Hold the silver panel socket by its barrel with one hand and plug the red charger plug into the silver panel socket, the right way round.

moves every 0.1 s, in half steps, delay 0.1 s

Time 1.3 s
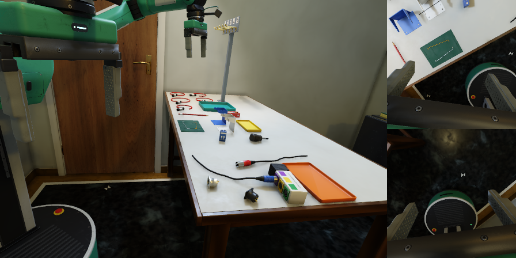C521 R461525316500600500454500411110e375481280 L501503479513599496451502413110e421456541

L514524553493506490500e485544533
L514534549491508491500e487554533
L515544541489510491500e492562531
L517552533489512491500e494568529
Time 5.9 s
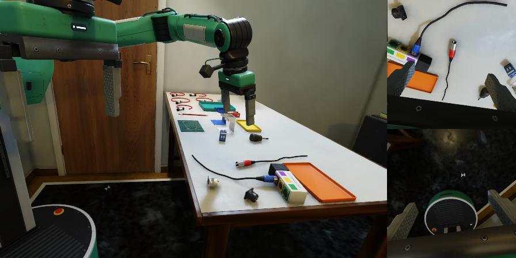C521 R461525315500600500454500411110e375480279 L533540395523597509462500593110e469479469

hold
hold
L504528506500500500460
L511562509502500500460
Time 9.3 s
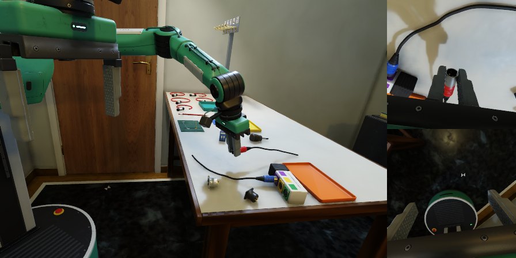C521 R460525315500600500454500411110e375480279 L535568398527595515453500588018e472492467

L442440478506478494500
L446444480506480494500e494466476
L465464487504488496500e494474480
hold
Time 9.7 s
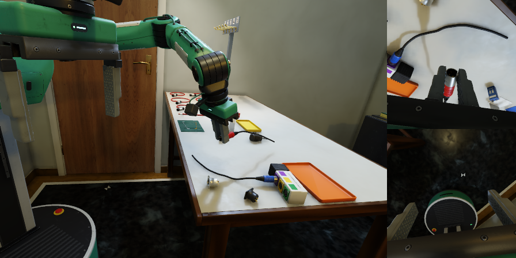C521 R461525315500600500454500411110e375481280 L523557394529593522440500580018e470484465

L498498502
hold
hold
hold
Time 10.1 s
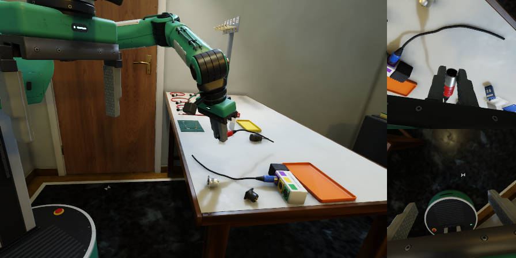C521 R461525315500600500454500411110e375480279 L523556394529593523440499580018e470482464

hold
hold
hold
hold
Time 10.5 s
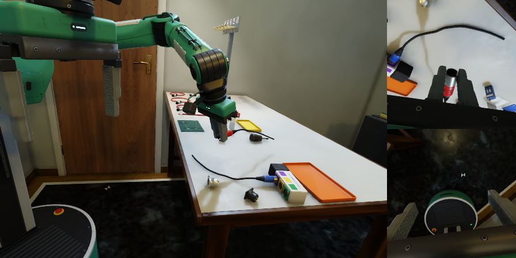C521 R461525315500600500454500411110e375480279 L523556394529593523440499580018e470482464

hold
hold
hold
L492494501502484500500
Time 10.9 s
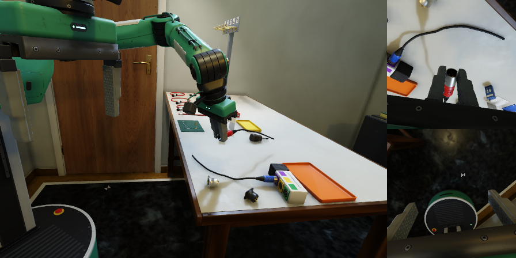C521 R461525315500600500454500411110e375480279 L523556394529593523440499580018e470482464

L488488501504468500500
L486488499504464500500
L486488499504464500500
L484488499504464500500
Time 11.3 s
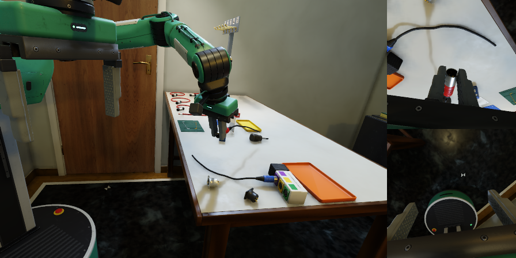C521 R461525315500600500454500411110e375480279 L521555394522593531423497564018e470482460

R498500506502500498460 L484488501504464500500
R510510525508500493460 L486490503506464500500e495502466
R522520546513500487460 L488492503504464502500
R527526558517498485460 L492494503502464502500
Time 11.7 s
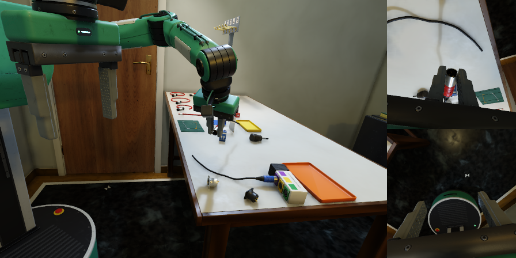C521 R462527319503600504454505411071e375482279 L518553394512591539408495540018e469482455

R527524560519498484500 L492496505500464502500
R527524558519500483500 L492496507500464502500
R527524558517500483500 L495496508500464504500
R527522558517498485500 L494498506500464504500
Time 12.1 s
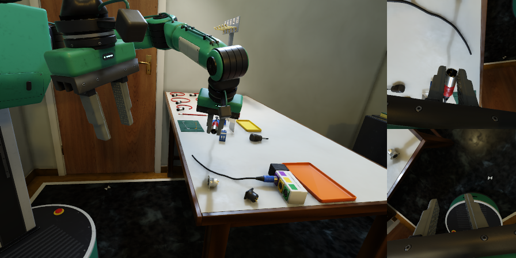C521 R469533332516597517456523413041e378488280 L517552395499591541401493513018e469485451

R527522558519500484500 L494500506500464504500e498514480
R527524558519500483500e513532507 L494498506502464502500
R526522556517498483500 L494496504500466502500
R524520556517498483500 L492500507498466502500
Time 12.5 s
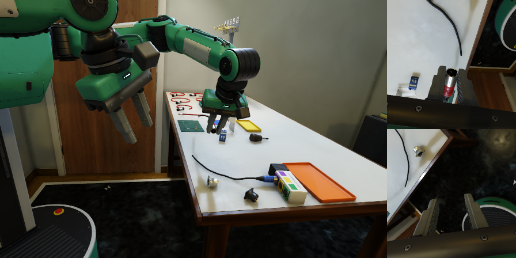C521 R476538345527591530461539417041e380495281 L516552396485591539402490485018e469487449

R527522558519500484500 L495506510498464502500
R527522558519500484500 L497510510498464500500
R526522556517500483500 L497514510496464498500
R524520556517500483500 L495512512494464498500
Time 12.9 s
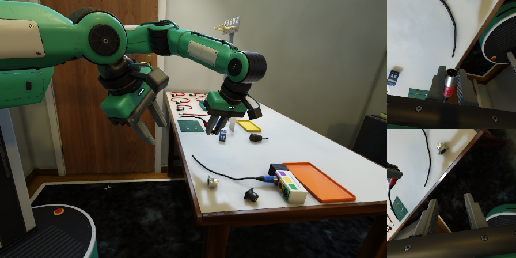C521 R482544358537583542467554423041e383504283 L516554397475591531410489459018e470490451

R525520558519498483500 L495512512494464498500e504508520
R525522558519498483500 L497514512494464498500
R524522554517500485500 L499514510496466498500
R524520554517500485500 L499514510496466498500
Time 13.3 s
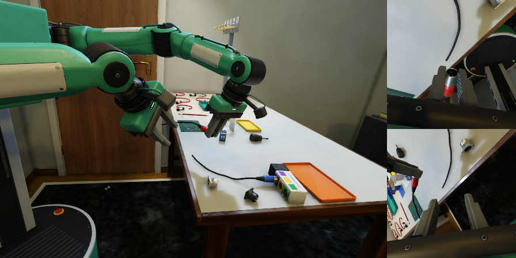C521 R488549371546571553475568431041e386513287 L516558400469593519424488436018e471491458

R526520554519500483500 L497514510496464496500
R524520556519500483500 L497514510494464496500
R524518554517500483500 L499512510494464498500
R524518554517498485500 L499512510494464498500
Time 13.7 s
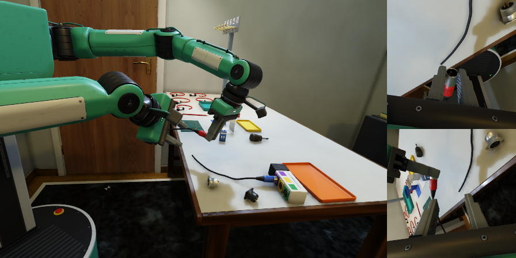C521 R494554383554557562484579441041e389524293 L516562402467594507444486418018e472494466

R524520552517498485500 L499514510494464498500e502506526
R524520550513500487500 L499514510496464498500
R526520546509500491500 L499512510496466498500
R527520542 L501512510494466498500
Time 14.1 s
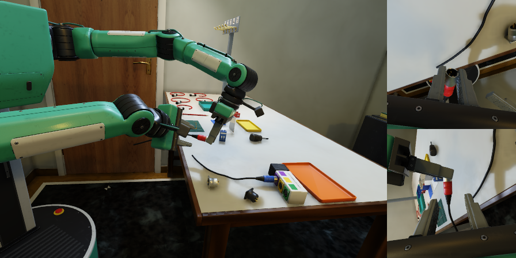C521 R500559395558544568493586450041e392534302 L516565405468594494469483406018e472495474

R525520536 L501512510494466498500
R516510521 L498508506498480498500
L498500500500494498500
hold
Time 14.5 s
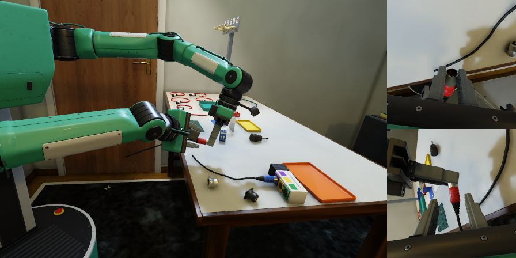C521 R506562401559543569494587451041e396538311 L517568406471594485487480403018e471496482

L496496498500500500500
hold
hold
R496496500
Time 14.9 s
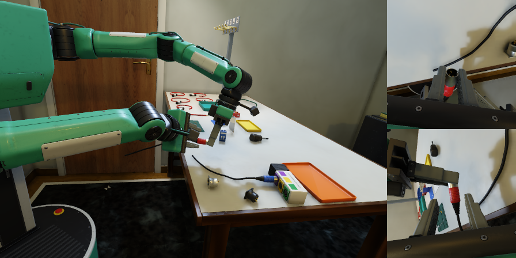C521 R505562401559543569494587451041e396538310 L517568406471594485488480403018e471496482

R494494500
hold
L498496500
hold
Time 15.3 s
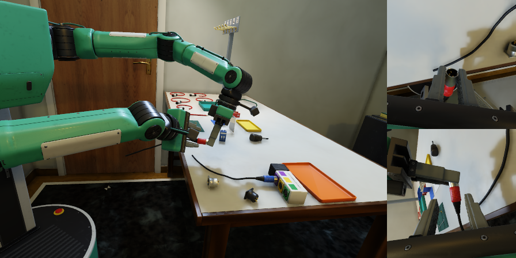C521 R505562401559543569494587451041e396537310 L517568406471594485487480403018e471496482

hold
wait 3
R503508510500500500496
R512516519502500502500
R514518523
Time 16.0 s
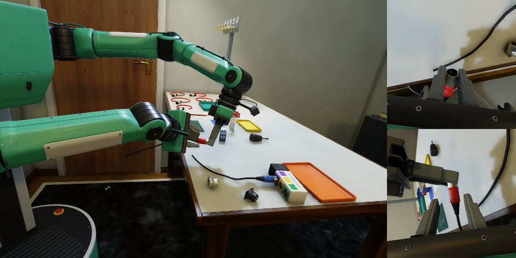C521 R506564403559543569494587451037e396538311 L517567406471594485487480403018e471496482

R514516521
R512514519500500500500
R511510517
R507504513
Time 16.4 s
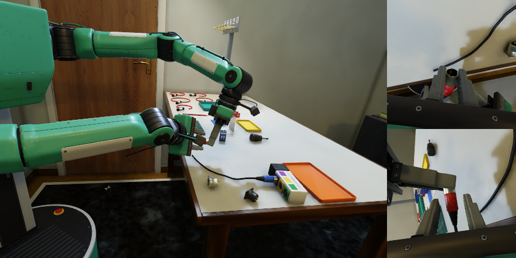C521 R510568407558543569493587452037e399540318 L517568406471594485487480403018e471496482

R503502508
hold
R498498500
R498496498500500500464
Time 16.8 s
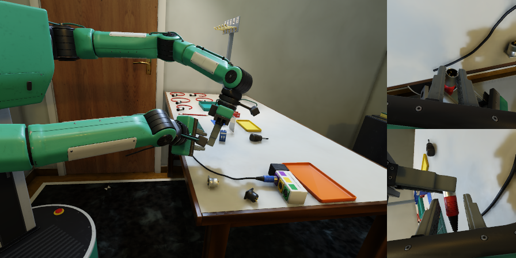C521 R511569409558543569493587452037e400541321 L517568406471594485487480403018e471496482

hold
hold
hold
hold
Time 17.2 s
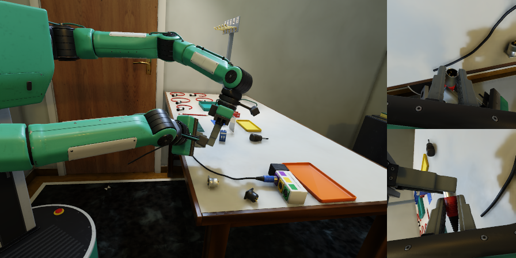C521 R511569409558543569493587452018e400541322 L517568406471594485487480403018e471496482

R496498500
hold
hold
hold
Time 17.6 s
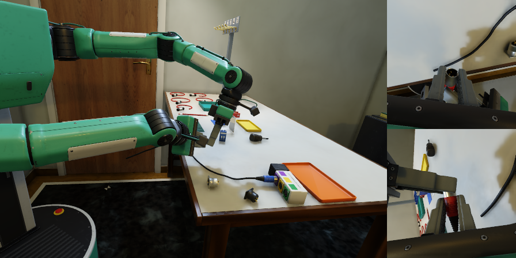C521 R511569409558543569493587452018e400541322 L517568406471594485487481403018e471496482

hold
R496498498
hold
hold
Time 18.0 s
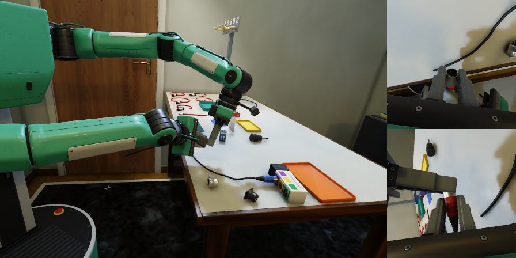C521 R511569409558543569493587452018e400541321 L517568406471594485487480403018e471496482

L496496500500500500522
hold
hold
hold
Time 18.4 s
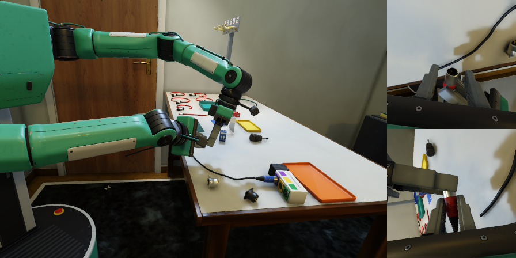C521 R511569409558543569493587452018e400541321 L517567406471594485487480403040e471496482

L498498498
L512498495502498500500
L531494488506494498500
L530496470508490497500
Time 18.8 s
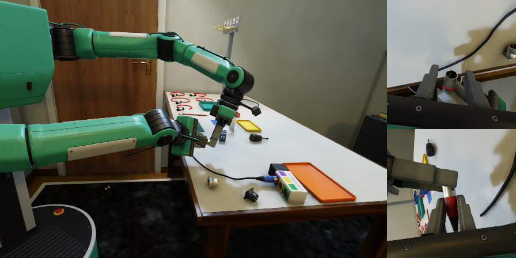C521 R511569409558543569493587452018e400541321 L519567406471595486489482402040e471497481

L516502451510488497500
R496496498 L503506436510488497500e502504418
L494508428512488495500e499502412
L490508425512486495500
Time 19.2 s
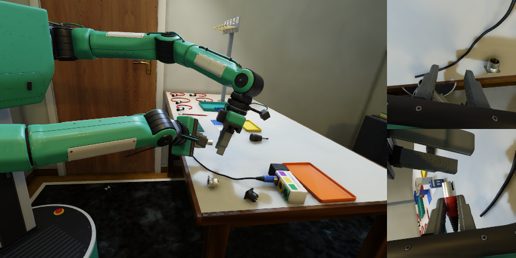C521 R511569409558543569493587452018e400541321 L523569394473596490497489401040e472497466

L488508423512486497500
L488510423512486497500
L488508423510486495500
L490504447506492498500
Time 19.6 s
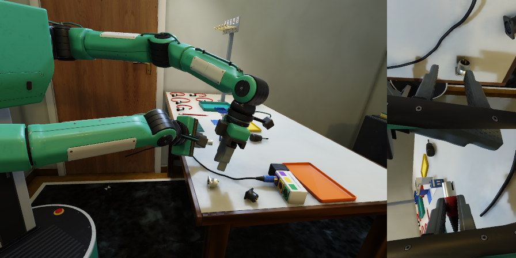C521 R511569409558543569493587452018e400541321 L521571379476597495507497400040e470500447

L494500478
L498498498500500498500
hold
hold
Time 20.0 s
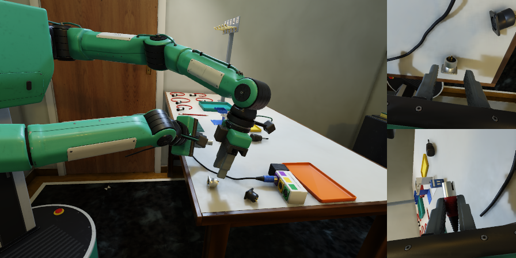C521 R511569409558543569493587452018e400541321 L520572372477597497510500401040e468501439

L492516501
L486542503502498498500e499520492
L486548505
L488532501500500500500
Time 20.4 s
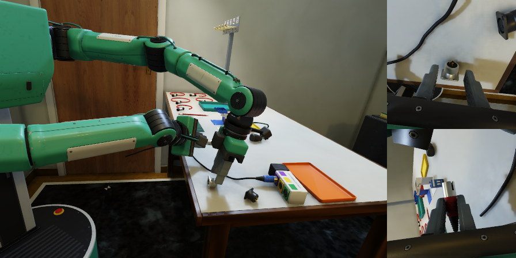C521 R511569409558543569493587452018e400541321 L519578372478597498511501401040e468503440

L490518501
L494510498
L496504500
hold
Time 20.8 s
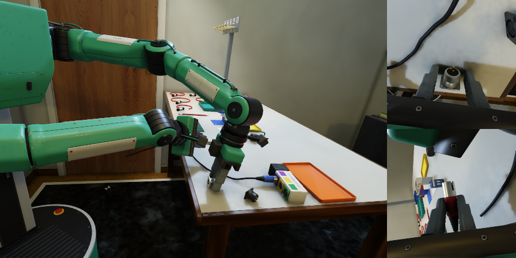C521 R511569409558543569493587452018e400541321 L518582372477597498511500401040e468506440

hold
L496496500500500500460
hold
hold
